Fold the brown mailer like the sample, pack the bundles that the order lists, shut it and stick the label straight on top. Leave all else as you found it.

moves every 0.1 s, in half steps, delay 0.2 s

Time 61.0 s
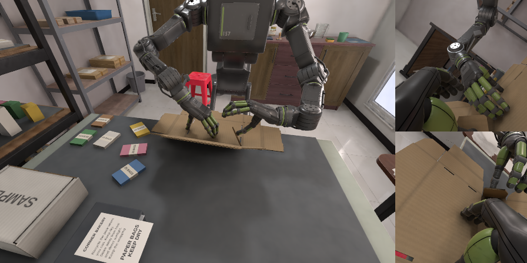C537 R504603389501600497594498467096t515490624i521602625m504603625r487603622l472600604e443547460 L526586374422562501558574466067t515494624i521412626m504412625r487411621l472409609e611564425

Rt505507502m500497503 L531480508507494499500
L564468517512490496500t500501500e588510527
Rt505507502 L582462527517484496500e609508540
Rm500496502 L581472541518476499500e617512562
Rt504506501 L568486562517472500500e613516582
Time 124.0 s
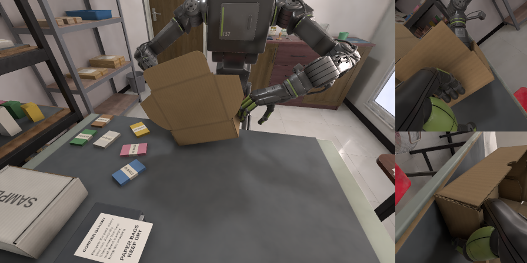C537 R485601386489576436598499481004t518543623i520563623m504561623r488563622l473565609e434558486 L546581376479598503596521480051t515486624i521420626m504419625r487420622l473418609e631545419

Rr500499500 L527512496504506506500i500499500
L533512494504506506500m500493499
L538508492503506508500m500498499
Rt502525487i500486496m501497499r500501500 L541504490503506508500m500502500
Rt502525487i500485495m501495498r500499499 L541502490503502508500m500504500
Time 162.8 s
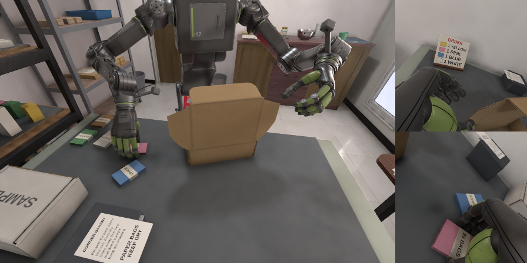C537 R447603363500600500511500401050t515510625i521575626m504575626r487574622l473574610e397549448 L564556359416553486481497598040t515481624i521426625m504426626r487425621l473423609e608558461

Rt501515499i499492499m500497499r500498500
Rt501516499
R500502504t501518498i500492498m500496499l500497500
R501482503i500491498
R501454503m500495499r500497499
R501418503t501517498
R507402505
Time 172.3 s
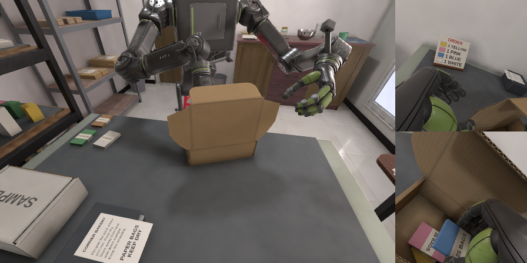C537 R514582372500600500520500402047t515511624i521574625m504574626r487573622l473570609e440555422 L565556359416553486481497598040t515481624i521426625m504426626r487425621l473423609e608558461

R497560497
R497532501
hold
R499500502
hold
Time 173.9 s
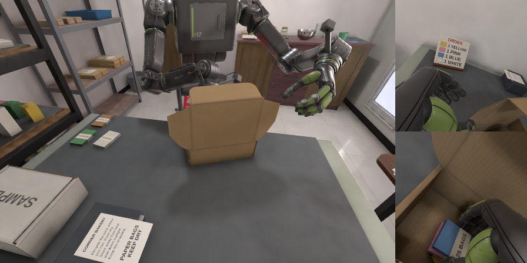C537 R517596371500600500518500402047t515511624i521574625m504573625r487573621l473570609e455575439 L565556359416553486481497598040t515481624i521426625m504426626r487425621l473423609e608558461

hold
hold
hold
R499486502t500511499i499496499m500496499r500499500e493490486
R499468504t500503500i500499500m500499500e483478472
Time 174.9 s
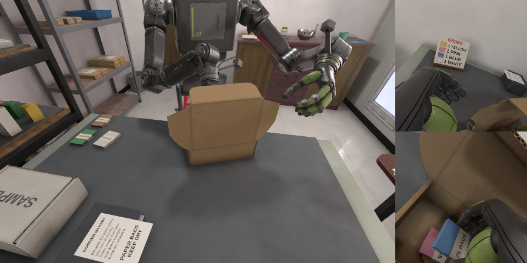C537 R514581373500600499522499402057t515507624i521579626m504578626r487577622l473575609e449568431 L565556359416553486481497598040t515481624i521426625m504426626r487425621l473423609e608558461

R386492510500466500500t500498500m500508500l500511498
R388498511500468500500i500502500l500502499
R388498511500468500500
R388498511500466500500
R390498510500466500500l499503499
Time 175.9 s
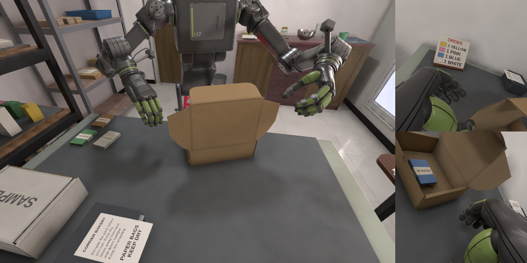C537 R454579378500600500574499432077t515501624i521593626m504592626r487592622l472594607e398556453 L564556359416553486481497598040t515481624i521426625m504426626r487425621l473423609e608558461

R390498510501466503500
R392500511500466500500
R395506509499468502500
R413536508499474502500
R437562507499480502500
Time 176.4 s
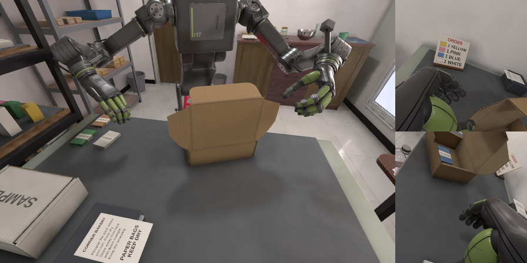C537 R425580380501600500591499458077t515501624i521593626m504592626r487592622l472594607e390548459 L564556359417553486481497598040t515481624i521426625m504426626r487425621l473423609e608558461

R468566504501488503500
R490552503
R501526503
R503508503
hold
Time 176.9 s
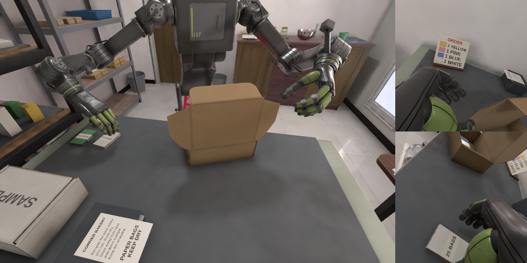C537 R416594381500600500594500467077t515501624i521593626m504592626r487592622l472594607e392551459 L564556359417553486481496598040t515481624i521426625m504426626r487425621l473423609e608558461

hold
R503518499500502500500t500504500i500496500m500496500r500497500l500496501
R503540497500504500500
R503548499t500504500r500497500
R502540501t500504500m500499499
R501522503t501500500i500501500
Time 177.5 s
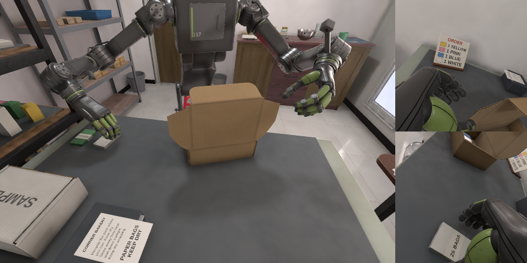C537 R416600380500600501594500465070t515504624i521589626m504589626r487590622l473590608e394554459 L564556359417553486481496598040t515481624i521426625m504426626r487425621l473423609e608558461

R501506503t501500500i500499500
Rt500499500
R501506503500500500500t500499500
Rt500506500i500495500m500494500r500494500l500493501
Rt500512500i500489500m500488500r500488500l500485501
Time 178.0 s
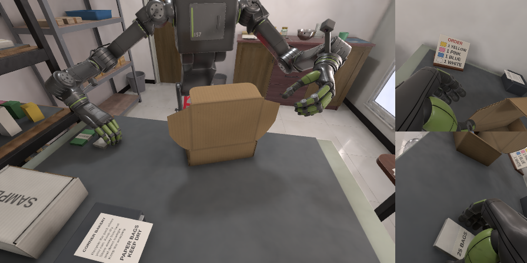C537 R417603380500600500594500465068t515505624i521589626m504588625r487589622l472590608e394555459 L564556359416553486481497598040t515481624i521426625m504426626r487425621l473423609e608558461

Rm500488500r500488500
Rt500512500i500488500m500490500r500490500l500496500
Rt500512500i500489500l500498500
Rt500512500i500489500
Rt500503500i500500499m500499500r501500500l500499500
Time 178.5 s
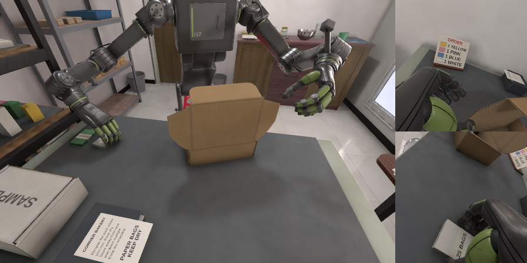C537 R417603380500600500594500465054t515510625i521583626m504575625r487574622l473577609e394555459 L564556359416553486481497598040t515481624i521426625m504426626r487425621l473423609e608558461

Rt500508499i500499499m500498499r500499500
Rt501514499i500497500m501496499r500498499
Rt501514499i500495500
R500502504t501516498i500492499m500493499l500498500
R500482504t500516498l500497500
R503454503t500516498m500491498l500497500
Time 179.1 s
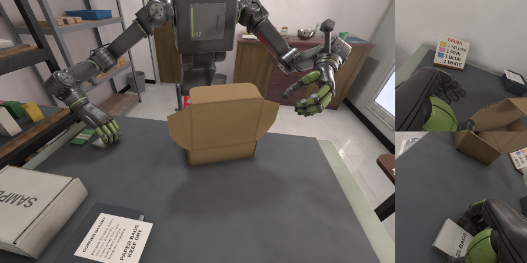C537 R416603380500600500594500465049t515512624i521578625m504575625r487574621l473576609e394555459 L564556359416553486481497598040t515481624i521426625m504426626r487425621l473423609e608558461

R504416501i500497500m501490498l500498500
R510398502498502499500
R536406502500510500500
R565428500501520498500
R590456497501526498500
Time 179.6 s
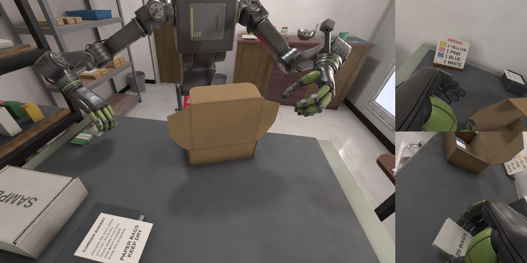C537 R419584380500600500593500462048t516513624i521576625m504575626r487574621l473572609e391549459 L564556359417553486481497598040t515481624i521426625m504426626r487425621l473423609e608558461

R604482494500530500500
R610496495500532500500
R610498495499532497500
R610498495499532497500
R607496496501532498500t498516498
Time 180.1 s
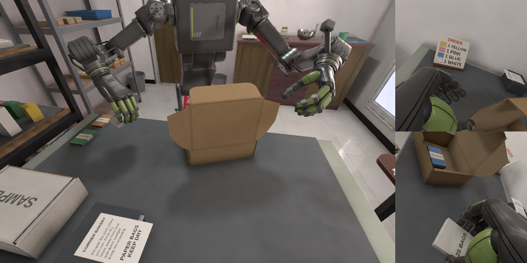C537 R446579378500600500579500439048t516513624i521576625m504575626r487574621l473572609e395553455 L564556359417553486481496598040t515481624i521426625m504426626r487425621l473423609e608558461

R607496496501532498500
R608498494500532500500
R611498493498532499500
R608498494499532497500
R608498494501532498500
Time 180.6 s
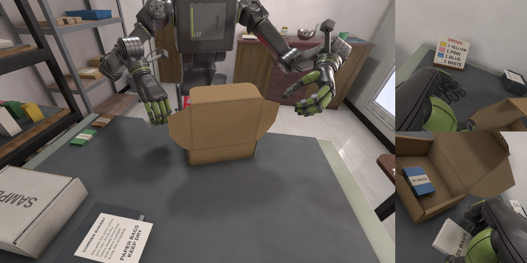C537 R475579376500600500558500418048t515513624i521576625m504575626r487574621l473572609e411562443 L564556359417553486481497598040t515481624i521426625m504426626r487425621l473423609e608558461

R606498493500532500500
R608498494500532500500
R605500495500532500500
R602508494500532500500
R594520492498528499500
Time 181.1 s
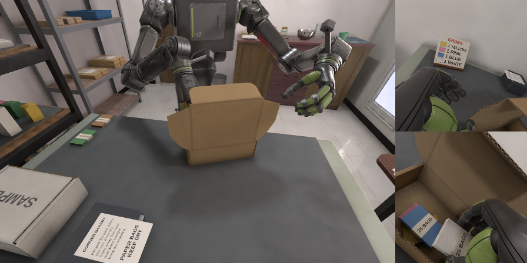C537 R504579374500600501531501405048t515513624i521576625m504575626r487574621l473572609e438567432 L564556359416553486481497598040t515481624i521426625m504426626r487425621l473423609e608558461

R555550492498516499500
R520576493
R497566497
R494534500
R496510500
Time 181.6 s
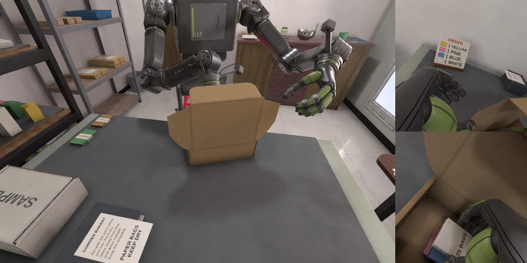C537 R517592372500600500518500402048t515513624i521576625m504575626r487574621l473572609e451570433 L565556359416553486481496598040t515481624i521426625m504426626r487425621l473423609e608558461

R499502502t497515498m500490497r501498500
hold
hold
R497488503t498512499i500498500m500492498
R497472503t500504500i500499500m500497500r500499500
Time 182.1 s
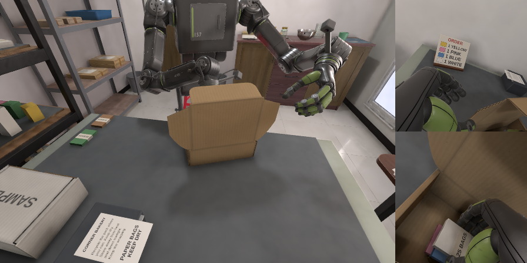C537 R517594371500600500518500402047t515513624i521576625m504575626r488575621l473572609e451571434 L565556359416553486481497598040t515481624i521426625m504426626r487425621l473423609e608558461

R494436504t500499500i500501500m500501500r500501500l500501500
R486412507500500496500t500497500i500504500m500503500r500504500l500504500
R454422501502500484500t500496500i500506500m500505500r500506500l500506500
R417448492505500472500t500493500i500508500m501512499r500511500l500513500
R397466489505500465500t500497500m501509499
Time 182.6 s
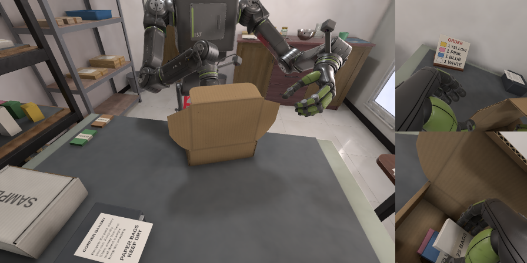C537 R513579372505600500518499402054t515509624i521580625m503578626r488578622l473576609e448568431 L565556359416553486481497598040t515481624i521426625m504426626r487425621l473423609e608558461

R395472488503500465500
R398472487504498463500t500501500l500503500
R400472486506498464500
R400474486505500465500i500501500
R400474486505500465500
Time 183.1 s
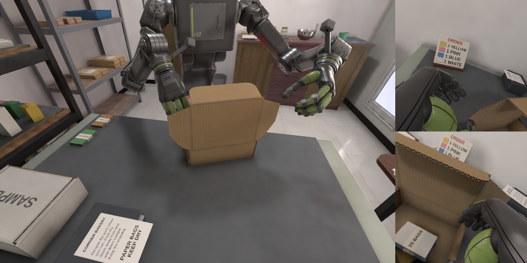C537 R488571368537593505519498402065t515507624i521586625m504587625r488587622l472589609e427570440 L564556359416553486481497598040t515481624i521426625m504426626r487425621l473423609e608558461

R411474481506500464500
R427474473504500463500l500501500
R456472459503500465500
R488470444505498465500
R517468431505498465500
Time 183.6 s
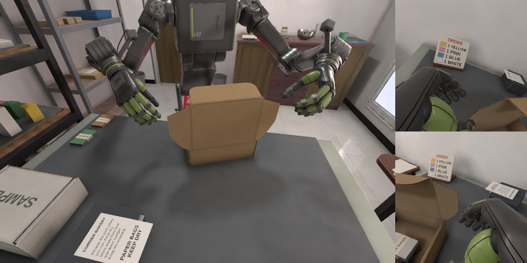C537 R468564361566575509518496402065t515507624i521586625m504587625r488587622l473589609e419568444 L564556359417553486481497598040t515481624i521426625m504426626r487425621l473423609e608558461

R530470426505500465500
R529476438502500473500
R521482459501500481500
R512488481
R503494497501502498500
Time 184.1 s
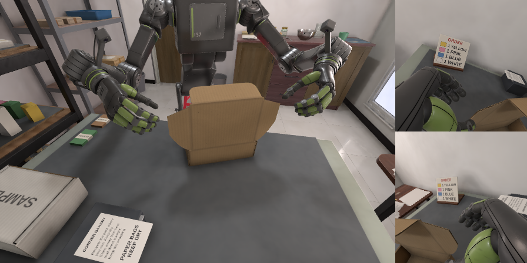C537 R474557344583554513518496402065t515507624i521586625m504587625r488587622l473588609e429562431 L564556359416553486481496598040t515481624i521426625m504426626r487425621l473423609e608558461

R501498503500502500500
hold
R503500503t500506500i500493500m500494500r500494500l500497500 Lt500494500i500506500m500507500r500506500l500505500
R515508500500498500500t500512500i500487500m500488500r500488500l500490500 L494502504496494499500t500488500i500512500m500512500r500512500l500511500
R531516497500496500500i500487500m500488500r500488500 L486506507492488499500t500494500i500506500m500505500r500507500l500507500
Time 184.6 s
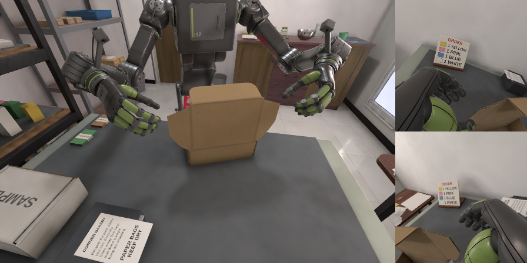C537 R474556344584553512517495402062t515508625i521585625m504586625r488586622l473587610e430562431 L564556359417553486481497598037t515480624i521427625m504427626r487426621l473424609e608558461

R542524502t500510500i500488500m500488500r500488500 L475514509490484498500t500491498i500504499m500503499r500506500l500507500
R545524505t500510500i500488500m500488500r500488500l499493499 L467520506488484497500t500497500i500503500m500503500r500503500l500504500
R538522507t500510500i500490500m500489500r500489500l500490500 L461522501492488499500t500492498i500505499m500504499r500503500
R526514506t500510500i500495500m500495500r500495500l500489500 L464520494t502482494i500510497m500507498
R513508505t500504500i500498500m500496500r500497500l500495500 L469516492t500498500i500501500m500502500
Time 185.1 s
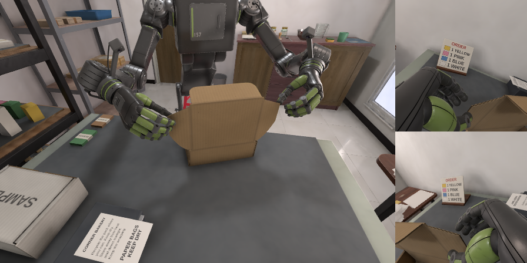C537 R484562344584553514519495402025t515525625i521564625m504565625r488565622l473572609e435565432 L558560360420553471469505595015t515468624i521438625m504437625r487437621l473435609e605565466

Rt500502500m499500500l500496500 L479512494t501493498i500504499m500503499
Rt501504499i500497500m500498500 L490508498t500494498i500505499m500502499r500505500l500505500
Rt500501500i499500500m500499500 Lt499508503i500497502m500498501r500501500l500501500
Rt501506498i500497499m500498499 Lt498512504i500495502r500499500l500499500
Rt500500501i500501500m500499500 Lt499512503i500494501
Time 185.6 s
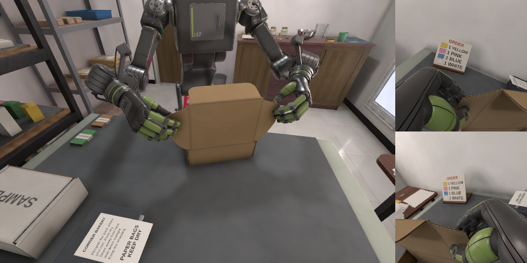C537 R486564344584553514519495402015t515532624i521561625m504562625r488563622l473565610e436566432 L553563358420552471469505595002t516459622i521442624m504441624r487440621l473438610e602567465

Rt500499500m500500501 Lt500504501i500498500
Rm500501501
Rt500499500 L499496502t500499500i500501500
R501496503
L499496504
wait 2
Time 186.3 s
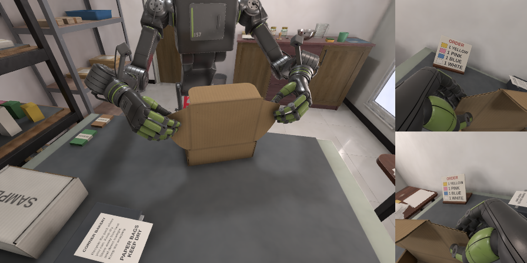C537 R486563344584553514519496402016t515531624i521562625m504562626r488562622l473565610e436566432 L553563358420552471469505595016t515469625i521438625m504438626r487438621l473435610e602567465

hold
R499498504t500505500i500495500m500494499r500495500l500494500 L498498499t500494500i500505500m500506500r500505500l500506500
R495498502 L496498499500502500500
R492498503500502500500t500505500i500495500m500494500r500494500l500494500 L494498500t500494500i500505500m500506500r500505500l500506500
R494498504500504500500t500505500i500495500m500495500r500494500l500494500 Lt500494500i500505500m500506500r500505500l500506500
R496498509500512500500t500505500i500495500m500495500r500494500l500494500 L496498505502492501500t500494500i500505500m500506500r500505500l500506500
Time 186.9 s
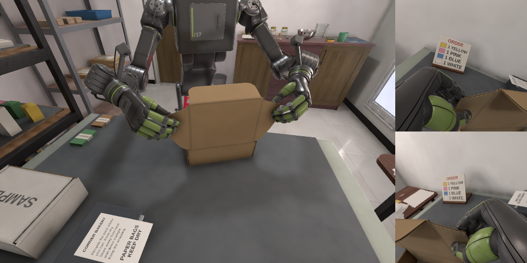C537 R485563344584553513519496402006t515536624i521557625m504556625r488557622l473559610e435566432 L552563358420552472470505595005t515463625i521443625m504444626r487442622l473441610e602566465

R499498513500520500500t500505500i500494500m500495500r500495500 L494498509502482501500t500498500i500506500m500501500r500505500
R500498517501528498500t500506498i500496499m500498499r500495500l500495499 L492500514500476500500t502485494i499506497m501504497r500505499l500504499
R503500519501532498500t502520491i499490495m500495497r500496498 L491500516499472502500t504472486i499511493m501507495r501504498
R505500519501534498500t504532483i498484491m501492495r501494497 L492502514499470502500t505462479i499516491m501510494r501506497
R505500519501536498500t505536480i498483490m501491495r501493497 L493500512499468502500t505465481
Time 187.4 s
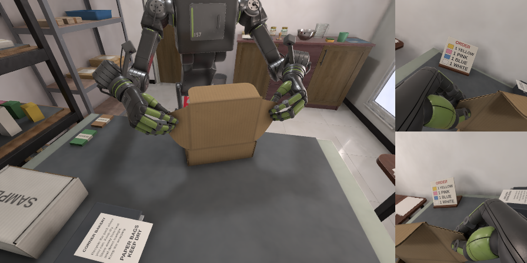C537 R484564346585553496498496400000t515539625i521552626m504553625r487552623l473551609e434573440 L551563359425552460455504589000t515460624i521447625m504447625r487446622l473449609e598571468

R505500519501536496500i500482491m501490495r501493497l500499500 L493502512501468503500r501506498
R505500519501536496500t505534482 L492504514501468503500i503517492e452526511
R508500518501536498500 L493504512502468501500e463518507
R510500517501536498500e541526532 L491504511502468501500e469512503
R511502515501536496500e532520528 L489504511501468503500e473508498
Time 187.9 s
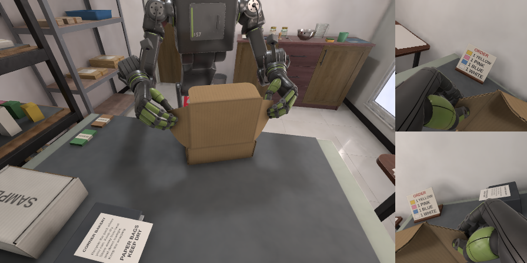C537 R485564350580551468466496406000t515541624i519552625m504553625r487553622l473550609e441582451 L549563361439551440432504573000t515459624i521447625m504446625r487446622l473449609e586579471

R511502515501536496500e531516525 L489504511501468503500e474504496
R513502516501534498500e535514520 L487504510501468503500e473502491
R514502514501534496500e537510515 L488504508501470503500e477498487
R515502510503532497500e529506509 L489504506501472503500e483494483
R513502510503526497500e522502505 L491504505501476503500i498516493r501507497e490492483
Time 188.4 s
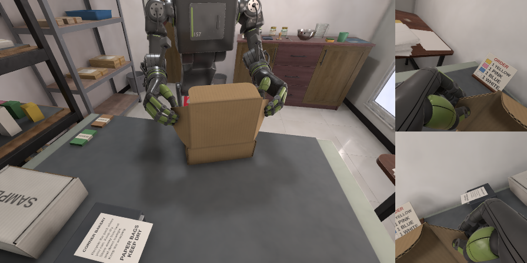C537 R486564353566550444437496422000t515541624i519552625m504553625r487552622l473549609e449586457 L547563363457550425414503551000t515459624i522447625m504446625r487446622l473449609e580580469

R509502506501514498500e513502501 Le496494490
Re504502500
hold
hold
R516502519500490500500t503526488i501485494m500492496r502494497e469498503 L478502511500512500500t502473487i493513493m500507496r501505498e518496503
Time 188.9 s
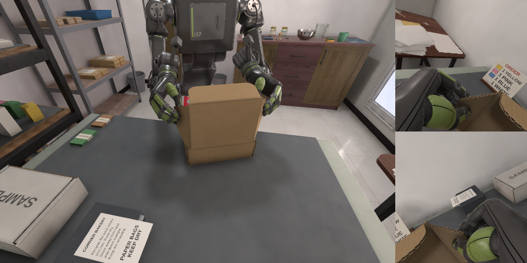C537 R487564354559550436428497431000t515541624i519552625m504553625r487552622l473549609e452587458 L546563364465550421409503541000t517460624i527449625m505447625r488446622l473449609e579579467

R530504538500480500500t501509497i501495498m500497499r501498499e449498510 L460504518498528499500t500490497i497504499m500502499r500502499e533496509
R530504538500470500500t500499500i499500499m500501500r500502501l500501500 L458502520498538499500t499501500i500500499m500499500r500498500l500499500e540494512
R527502528500464500500t498497500i498500499m500504500r499507501l500504500e455494504 L465498516501540498500t498503500i501499499m500496501r500493501l500496500
R525500523502458501500t498496499i499500498m501504499r499508501l500505500e454488497 L469498513501542498500t497504499i501499498m500494500r500492501l499494500
R523502518502456501500t498486499i500512499m500511499r500519500l499518501e444480488 L470496510499544497500t496514499i499488499m500488500r500484500l499483500
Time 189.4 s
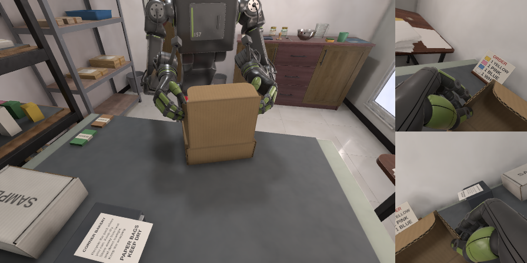C537 R491564360568550447441496420009t517536625i519562627m503557626r487553622l473551609e441586460 L541564368450551429419503559006t519464625i530441626m504446625r488445621l473448609e587577469

R517502511501458503500t498472498i501517497m501524499r500523500l500525501e432472481 L478496506498544499500t495527497i494478497m500477500r500480500l499475501
R507500505499460502500i502517496m500519500r501519500l499523501 L490496503499542497500t496526497i490479497r500484500
R484494496498468506500t500488500i503514497m500514500r501511499l500513500 L514494502500534494500t499513499i490484497m500485500r500488500l500485500
R466494488496476509500t500499500i503507498r500507499l500509499 L535492499499526491500t500500501i492493499m500493500r500492500l501492499
R453492479495476513500t500503501i503502500 L553490496497524486500i495499500
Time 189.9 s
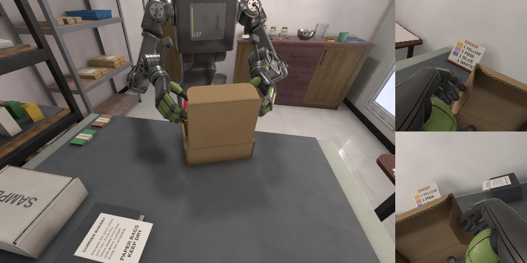C537 R493565363581552473471495404060t514508624i520587623m504580625r488579622l472579610e425579456 L538564370431552450444505583061t514493623i521412623m504421625r488422622l472420610e601571470

R445492471493472517500i502499500r500502500 L564490491497528481500i501506502
R448490462491470518500i500495502 L562488480497530481500i503508502
R458490455493470519500i499494502 L551490469499532482500i503506502
R472492452493470519500i499495502 L539492462499532480500
R489492452491470518500i499497501 L527492459499530480500e510436459
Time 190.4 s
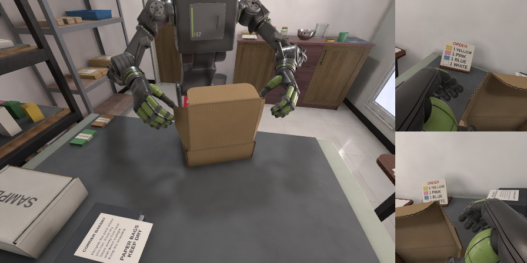C537 R480564354577563490498487401058t514511625i522586625m504582625r488583621l472585609e410564447 L552563365429562468469513594057t514489624i520417625m504418625r488417622l473415609e618554469

R508492458491470518500 L506492459497530481500e490450451
R525490465491472518500 L486490460497530481500
R539492483493470519500 L466490473497530481500
R547492502493470519500 L454492490497530480500
R549490518491470518500 L448492505497532480500
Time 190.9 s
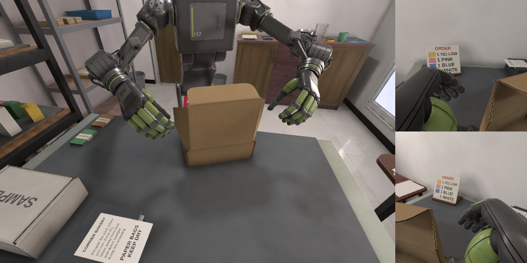C537 R483563345567574506528482406056t514511625i521583626m504582625r488583621l472585609e418555432 L553562355435574486499518598056t515489625i521418626m504418625r488417622l473415609e614542456

R549492528491472518500t501500500 L445490514497530481500
R546496536491476516500 L445494519496526483500t501500500
R540500540491480511500 L451500526494520487500
R521512545490490504500t502500500 L469512535491510494500t502499500
R504524549486498497500 L484524545487500499500
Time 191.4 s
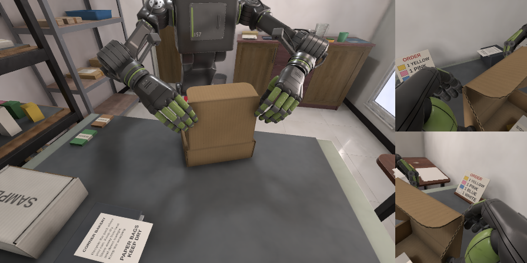C537 R495562352553584514553481417056t514511624i521583626m504582625r488583621l472585609e423553427 L540562358446584498526519595057t513489624i521418626m504418625r488417622l473415609e608539449

R493534549485502494500 L496534548485496500500t503499500e533528541
R493540545485502494500t503500500 L497542546483498500500
R494546536485502494500 L498548536482498501500
R493548527485502494500i500499500 L500550528484498502500t502501500
R494540519487502495500 L501542520487498501500
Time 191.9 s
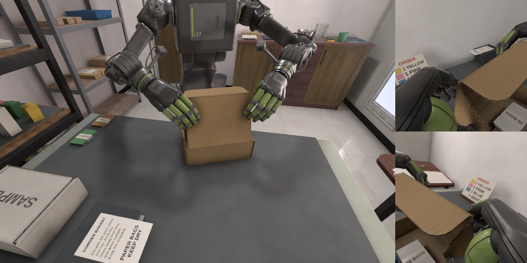C537 R494572362556583503552468421056t515512624i521583626m504582625r488583621l472585609e415562440 L537571369446583486526532591055t516488624i521418626m504418625r488417622l473415609e615547459

R497530512491502496500 L499528513489498500500
R500516506i500498500 L500514506t500501500
hold
hold
Rt500501500 Lt499500500
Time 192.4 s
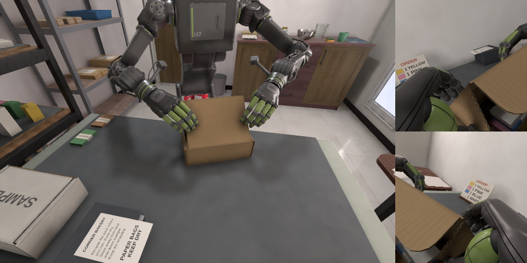C537 R493578365558581496550460423057t516511624i521583626m504583625r488583621l472585609e413567447 L537578372446581479525539589056t516489624i521418626m504418625r488417622l473415609e615552464

R501502503500500500500 L500494504t499503500i500498500m500498500r500498500l500498500
R497502501493500497500t499501500i500497500m500499500 L505480509500498500500
R492502499485502494500 L509462515501496498500
R486504497478502491500i499497499 L507438525501496492500t499500500
R482504497472502489500 L502424538504494484500
R484512498478502491500 L490420546505490478500t500499500
